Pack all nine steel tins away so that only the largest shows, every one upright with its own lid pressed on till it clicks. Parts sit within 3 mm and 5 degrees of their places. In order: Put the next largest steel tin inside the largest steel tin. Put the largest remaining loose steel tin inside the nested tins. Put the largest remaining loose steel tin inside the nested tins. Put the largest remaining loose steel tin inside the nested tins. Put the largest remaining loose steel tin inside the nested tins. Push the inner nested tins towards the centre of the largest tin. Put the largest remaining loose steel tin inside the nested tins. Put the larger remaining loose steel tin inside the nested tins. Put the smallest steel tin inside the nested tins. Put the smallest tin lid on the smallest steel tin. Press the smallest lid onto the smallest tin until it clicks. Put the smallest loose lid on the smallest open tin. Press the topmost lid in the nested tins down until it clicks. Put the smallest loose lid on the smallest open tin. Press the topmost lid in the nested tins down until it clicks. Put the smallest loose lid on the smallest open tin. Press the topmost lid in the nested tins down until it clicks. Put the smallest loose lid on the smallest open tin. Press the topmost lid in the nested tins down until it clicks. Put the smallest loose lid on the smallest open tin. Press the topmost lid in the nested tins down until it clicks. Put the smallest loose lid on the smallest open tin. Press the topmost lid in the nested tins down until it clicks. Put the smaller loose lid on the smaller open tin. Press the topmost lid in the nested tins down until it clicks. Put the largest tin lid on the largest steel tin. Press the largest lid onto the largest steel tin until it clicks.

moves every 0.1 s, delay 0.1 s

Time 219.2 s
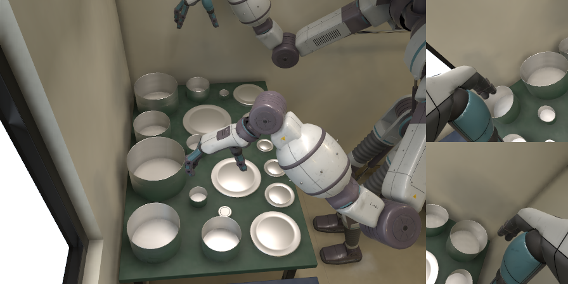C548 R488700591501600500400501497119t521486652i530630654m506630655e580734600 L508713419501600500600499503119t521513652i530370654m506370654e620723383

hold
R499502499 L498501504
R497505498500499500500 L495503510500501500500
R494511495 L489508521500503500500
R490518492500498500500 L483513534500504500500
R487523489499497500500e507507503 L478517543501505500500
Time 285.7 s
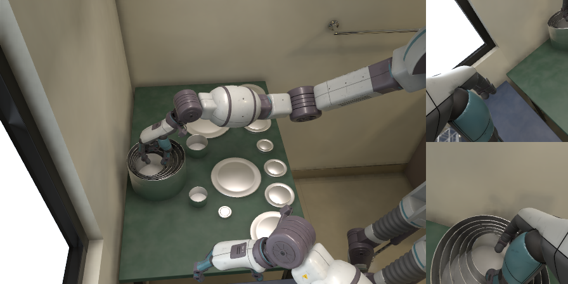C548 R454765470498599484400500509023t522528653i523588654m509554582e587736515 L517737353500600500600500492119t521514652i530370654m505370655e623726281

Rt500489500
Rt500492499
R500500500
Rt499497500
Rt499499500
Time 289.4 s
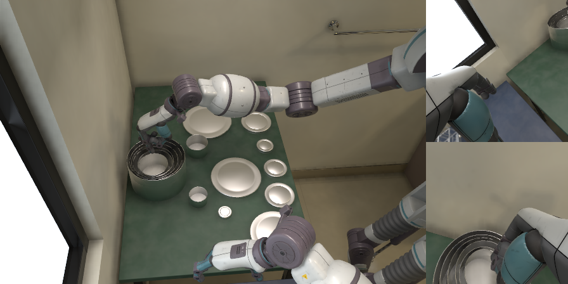C548 R454750470498599484400500509000t531555602i526562654m508555593e583732516 L517737353500600500600500492119t521514652i530370654m505370655e623726281

R522504500506500499500
R528507500507500499500i500499500
R530511500507500499500
R528516499507500499500i500499500
R523519499506500499500
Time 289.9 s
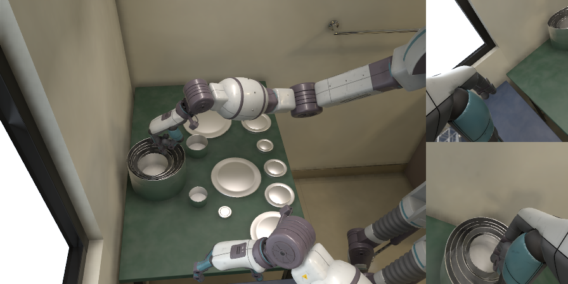C548 R465753470499600493400500509000t529555600i526560654m508554593e589736520 L517737353500600500600500492119t521514652i530370654m505370655e623726281

R515517499504500499500i500499500
R508514499
R502508500501500500500e502500503
R502504500
R502501500
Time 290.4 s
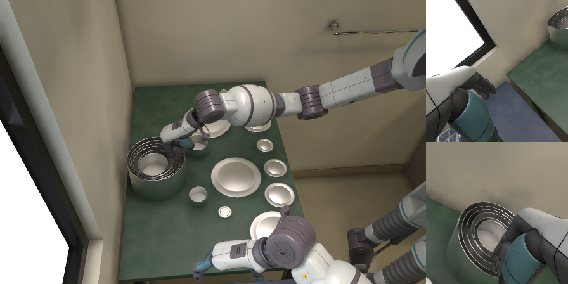C548 R472760470500600500400500509000t529555600i526560654m508554593e595740522 L517737353500600500600500492119t521514652i530370654m505370655e623726281

R504500500
R504500501
R504501501
R503501501
R503501500i500498500
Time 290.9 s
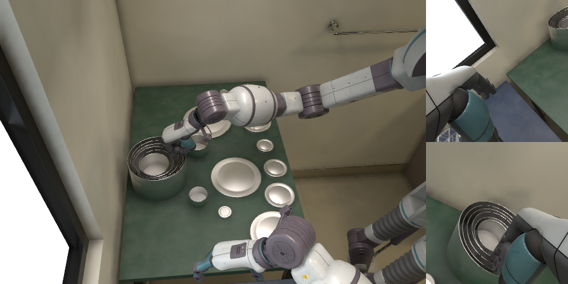C548 R474760470500600500400500509000t529555600i526560654m508554593e596740523 L517737353500600500600500492119t521514652i530370654m505370655e623726281

hold
R501500500
R499499500i500501500
R497498500i500502501
R497498500i500499500
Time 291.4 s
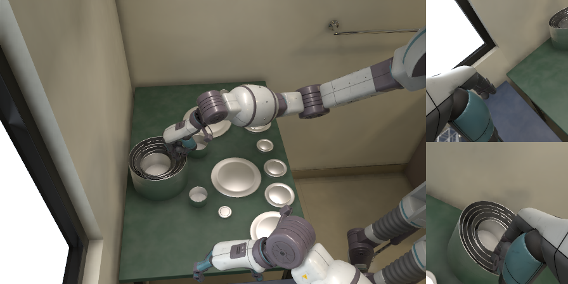C548 R475761471500600500400500509000t529555600i526560653m508554593e596740523 L517737353500600500600500492119t521514652i530370654m505370655e623726281

hold
Ri500498499
R500500500i500499500
hold
R498498499
R496496497i500499500
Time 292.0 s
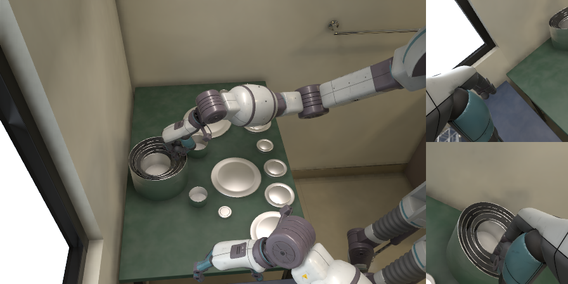C548 R474760471500600500400500509000t529555600i526560654m508554593e595740523 L517737353500600500600500492119t521514652i530370654m505370655e623726281

R492499495
R488506493i500499500
R489510494
R494510496500499500500
R499507499
